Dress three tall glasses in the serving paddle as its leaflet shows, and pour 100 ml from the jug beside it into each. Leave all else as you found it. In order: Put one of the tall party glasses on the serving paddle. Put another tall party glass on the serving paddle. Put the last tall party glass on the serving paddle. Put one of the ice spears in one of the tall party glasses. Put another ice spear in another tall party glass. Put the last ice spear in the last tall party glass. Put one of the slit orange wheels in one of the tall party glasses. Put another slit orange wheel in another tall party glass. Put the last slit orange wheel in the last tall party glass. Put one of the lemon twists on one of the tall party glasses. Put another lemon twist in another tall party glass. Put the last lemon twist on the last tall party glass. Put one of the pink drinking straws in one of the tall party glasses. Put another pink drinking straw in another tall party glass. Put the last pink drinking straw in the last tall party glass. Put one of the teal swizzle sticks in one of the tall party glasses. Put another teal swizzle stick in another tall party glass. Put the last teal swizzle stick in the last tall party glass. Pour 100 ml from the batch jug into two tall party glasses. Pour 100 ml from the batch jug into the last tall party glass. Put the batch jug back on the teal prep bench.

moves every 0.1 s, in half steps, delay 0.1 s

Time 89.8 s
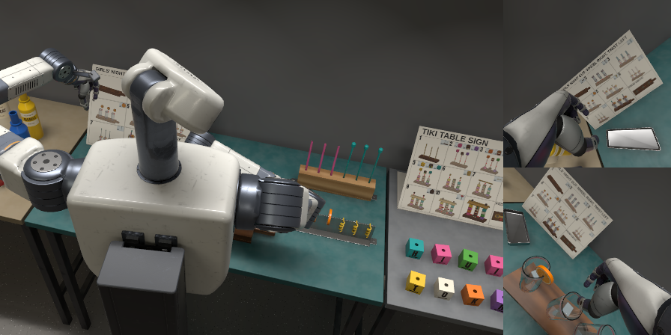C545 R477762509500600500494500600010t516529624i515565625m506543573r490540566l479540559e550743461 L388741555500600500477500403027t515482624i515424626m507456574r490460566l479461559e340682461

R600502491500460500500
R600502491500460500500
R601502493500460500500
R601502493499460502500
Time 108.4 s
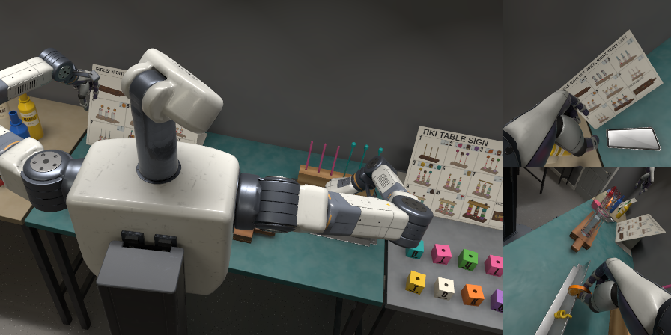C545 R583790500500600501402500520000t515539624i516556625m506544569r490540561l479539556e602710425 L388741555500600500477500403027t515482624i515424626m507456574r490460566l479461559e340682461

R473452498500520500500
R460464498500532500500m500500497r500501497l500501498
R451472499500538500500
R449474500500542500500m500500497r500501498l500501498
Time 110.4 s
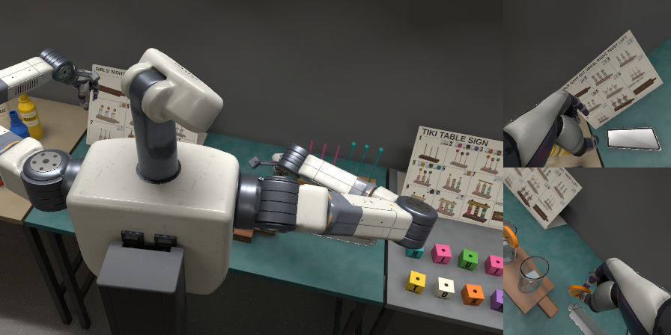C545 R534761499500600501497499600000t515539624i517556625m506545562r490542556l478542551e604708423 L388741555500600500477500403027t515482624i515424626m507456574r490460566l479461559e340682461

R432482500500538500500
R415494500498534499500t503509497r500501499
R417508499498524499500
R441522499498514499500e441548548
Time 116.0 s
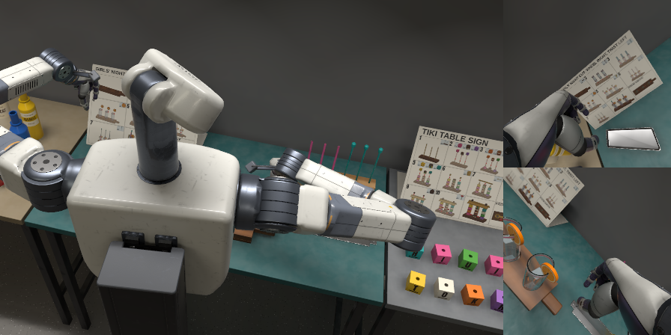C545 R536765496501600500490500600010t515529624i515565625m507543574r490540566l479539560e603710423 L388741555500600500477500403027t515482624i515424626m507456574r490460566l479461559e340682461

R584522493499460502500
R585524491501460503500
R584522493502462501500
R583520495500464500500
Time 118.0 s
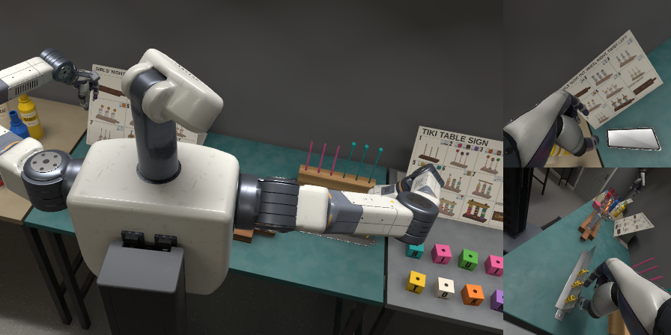C545 R614788490498600500402498521010t515529624i515565625m507543574r490540566l479539560e604706425 L388741555500600500477500403027t515482624i515424626m507456574r490460566l479461559e340683461

hold
hold
hold
R502500501
hold
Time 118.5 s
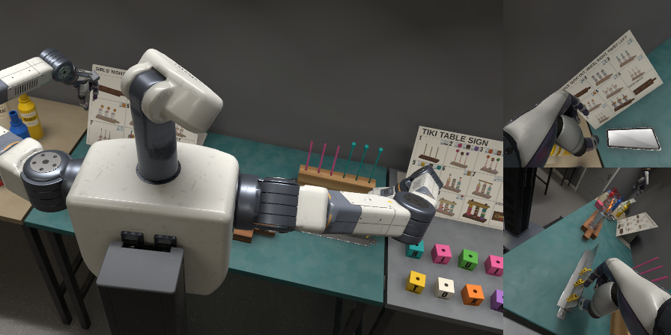C545 R614789490500600500402500520010t515529624i515565625m507543574r490540566l479539560e603708426 L388741555500600500477500403027t515482624i515424626m507456574r490460566l479461559e340683461

hold
R500516500
R499534502
R499544502
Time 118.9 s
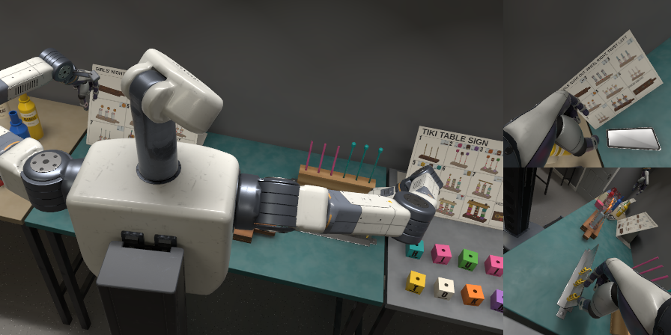C545 R614790490500600500402500520010t515529624i515565625m507543574r490540566l479539560e603708427 L388741555500600500477500403027t515482624i515424626m507456574r490460566l479461559e340682461

R500544504
R501540503
R499534502
R500520500
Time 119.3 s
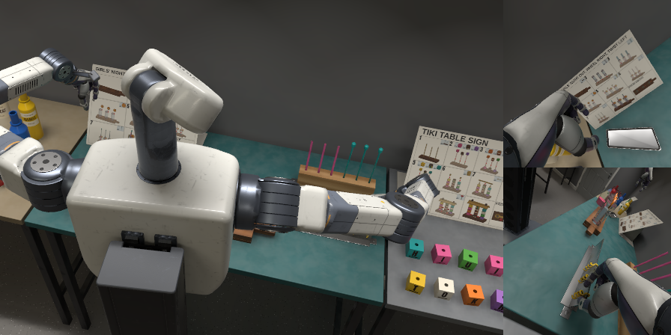C545 R614799491499600500402499520010t516529624i515565625m507543574r490540566l479539560e599714431 L388741555500600500477500403027t515482624i515424626m507456574r490460566l479461559e340683461

hold
Rt499500500
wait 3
Rt498500500
hold
Rt498499500
hold
hold
Rt499505500i500496500
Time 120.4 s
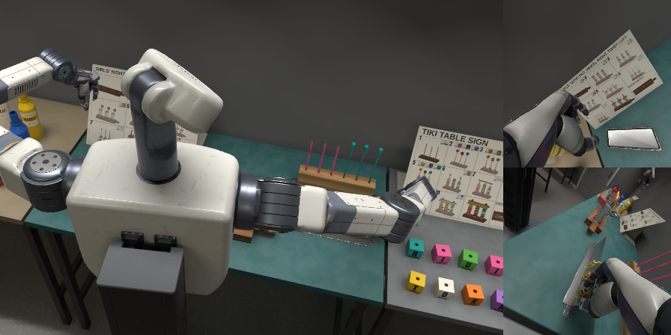C545 R614801491500600500402500520010t515529624i515565625m507543574r490540566l479539560e598716432 L388741555500600500477500403027t515482624i515424626m507456574r490460566l479461559e340683461

Rt500505500
Ri500496500
Rt499505500i500496500
R499500502t499504500i500496500
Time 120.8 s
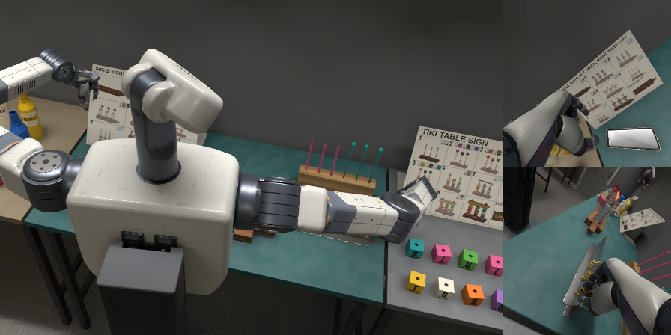C545 R614801491500600500402500520004t516533624i516561625m506543574r490540566l479539560e598716432 L388741555500600500477500403027t515482624i515424626m507456574r490460566l479461559e340683461

Rt499505500i500495500
Rt500504499i501497499
Rt500506498i501495498m500500497r500500497l500500498
R500490500t500505498i501497498
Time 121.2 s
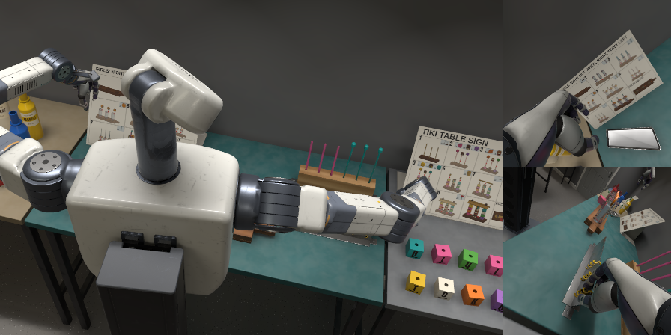C545 R614801491500600500402500520002t516534625i516559626m506543574r490540566l479539560e598716433 L388741555500600500477500403027t515482624i515424626m507456574r490460566l479461559e340683461

R500468500t499504498i500497499m500500497r500500497l500500497
R497448501500502500500m500500497r500501498
R489440502500504500500t499503499m500500497r500501498l500501498
R464442505500512500500
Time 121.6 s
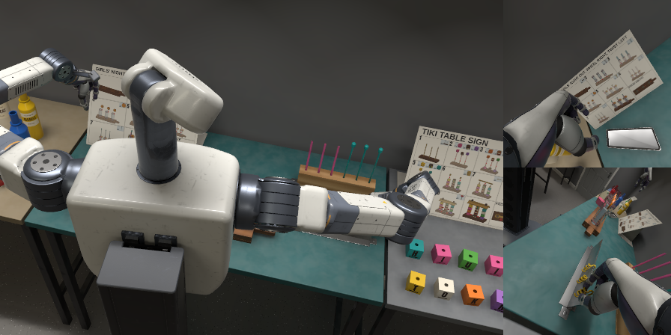C545 R614794491500600500402500521002t515535624i516560625m507544570r490540562l479539556e600712429 L388741555500600500477500403027t515482624i515424626m507456574r490460566l479461559e340683461

R433450509500520500500e529446447
R406456511500528500500e527440446
R393458513499532502500
R388456513501534503500t501505499i501496499
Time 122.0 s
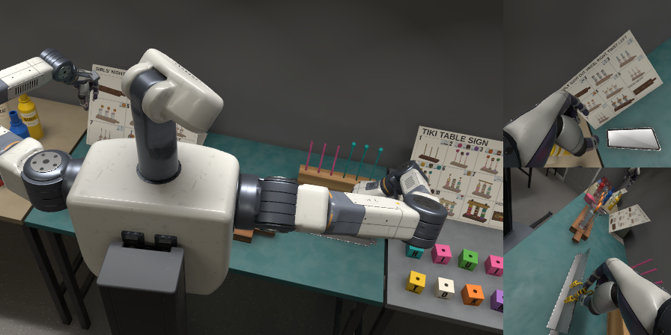C545 R602785493501600500405501532002t515535624i516560625m507544569r490541561l478540555e606702419 L388741555500600500477500403027t515482624i515424626m507456574r490460566l479461559e340682461

R387456515501534503500i501495499m500500499r500501499l501500499
R392456515501532503500t501506498i501494498r500501498
R391458516501532503500m500500498l500501498
R394458515500532500500t501504499i501496499
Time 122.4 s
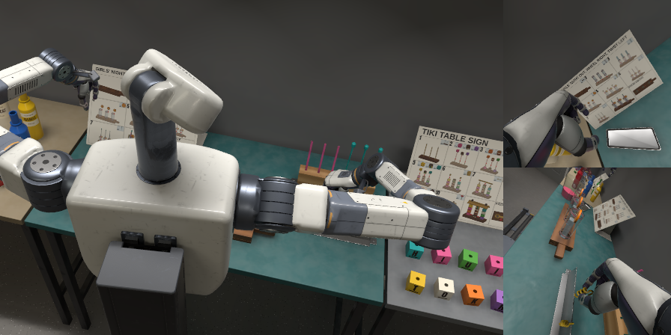C545 R577776496500600500417500555001t515535624i516559625m507544568r490542560l479540555e608694413 L388741555500600500477500403027t515482624i515424626m507456574r490460566l479461559e340683461

R392456515500532500500i500497499l501500500
R390456514500534500500m500500501r500500501l501500501
R390458514499534502500i500496499
R389458516499532502500
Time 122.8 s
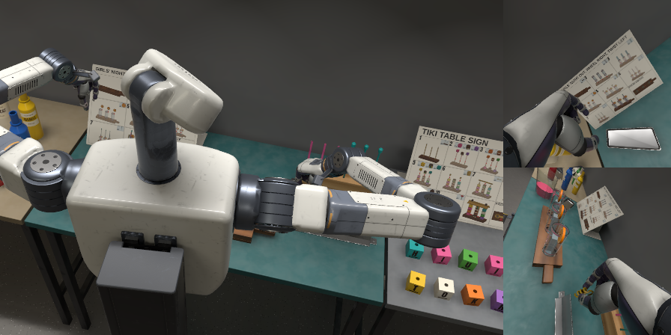C545 R558768498501600500429501571002t516535624i516560625m507544567r490542559l479540554e608693413 L388741555500600500477500403027t515482624i515424626m507456574r490460566l479461559e340683461

R391458516499532502500
R390464518502534501500t501506498i501494498
R389472516502532501500i501493498m500500499r500500499l500500499e467562575
R385480516502530501500t500507498m500501498r500500498
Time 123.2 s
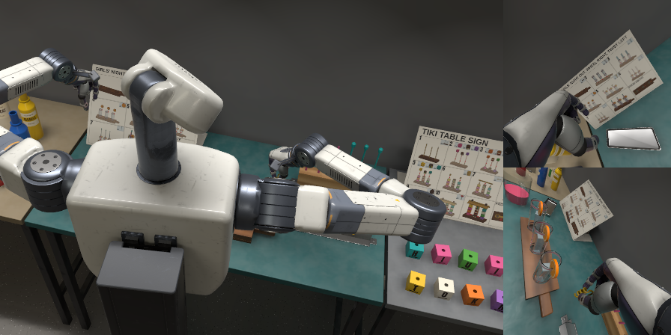C545 R533759502500600500449500586001t516535624i516559625m507544568r490542560l479541555e606701422 L388741555500600500477500403027t515482624i515424626m507456574r490460566l479461559e340683461

R385488516500530500500i501493498l500500498
R383498516500528500500m500500498r500501498
R382502517498528499500t501507498
R382502517498526499500
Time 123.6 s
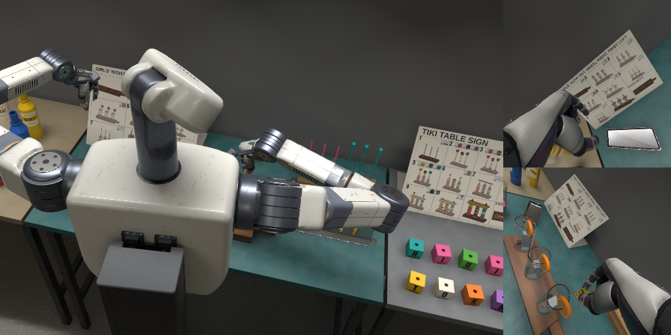C545 R510757505499600500467499594001t515535624i516559625m507544565r490542558l479541553e594717441 L388741555500600500477500403027t515482624i515424626m507456574r490460566l479461559e340682461

R383502516500526500500e384558593
R383502516501526498500t501505499i501495499e378546584
R381502515501526498500t501504499i501496499m500500501r500499501l500500501e368540576
R384502514500526500500m500500502r500499502e367532563
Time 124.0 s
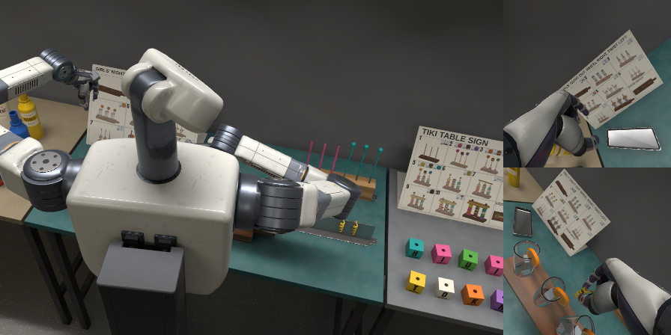C545 R486758509500600500485500599001t516535624i516559626m507544565r490543558l479541552e571730459 L388741555500600500477500403027t515482624i515424626m507456574r490460566l479461559e340682461

R382502513500526500500l500500502e362524555
R385500516500526500500m499500502e363512544
R383502516500526500500e361506533
R383502516500526500500e363498523
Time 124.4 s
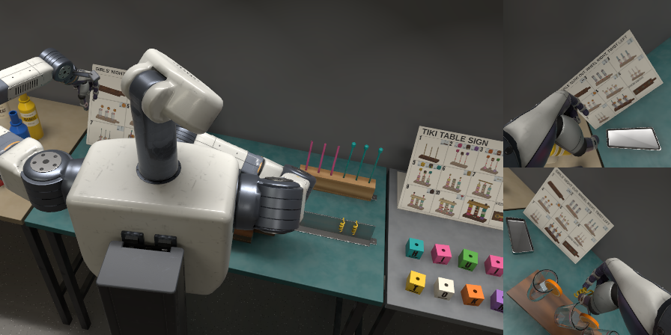C545 R462758512499600499504501600002t516535624i516559626m506544567r490542560l478541554e543735471 L388741555500600500477500403027t515482624i515424626m507456574r490460566l479461559e340683461

R384502514503524499500e371480524
R395506512503522499500e392460530
R417518511502518501500t500505499i500494498e421452528
R450532509499512502500t500506499m500500499e456462520
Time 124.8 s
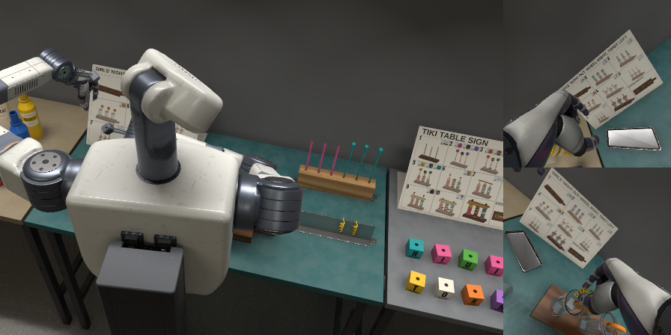C545 R440759514500600500520500598002t516535624i516559626m506544568r490542560l478541554e518731476 L387741555500600500477500403027t515482624i515424626m507456574r490460566l479461559e340682461

R479546505499506502500t501507498i501493498r499500499l500500499e485478511
R497552501t501508498m500500498e503488508
R502548501r500501498l500500498e507494505
R502534501t501506498
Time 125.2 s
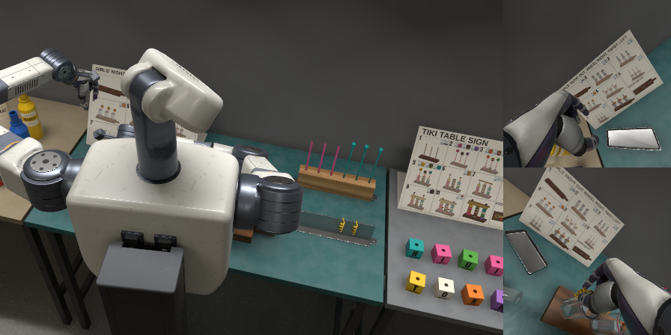C545 R435767515500600500524500597001t516535624i516559625m506544566r490542559l478541554e512726479 L388741555500600500477500403027t515482624i515424626m507456574r490460566l479461559e340682461

Rt500504499i500495499r500501500l501500500
Rm500500501r500499501l501500501
Rm500500502r500499502l501500502
R501500498
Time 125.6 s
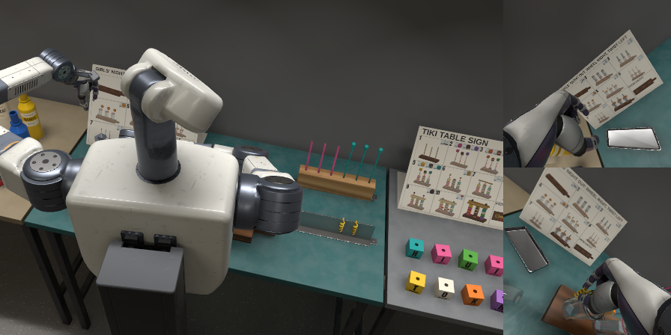C545 R436771515499600500524500597002t516535625i516559626m506544566r490542558l479541553e513726479 L388741555500600500477500403027t515482624i515424626m507456574r490460566l479461559e340682461

hold
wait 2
R501502498
R505504498
R508506497
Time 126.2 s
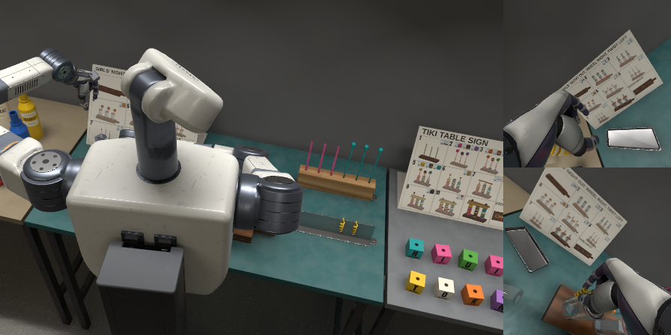C545 R436771515499600500524500597002t516535625i516559626m506544567r490542560l479541554e513726479 L388741555500600500477500403027t515482624i515424626m507456574r490460566l479461559e340682461

R508508497
R506508496
R503510497
R503512499
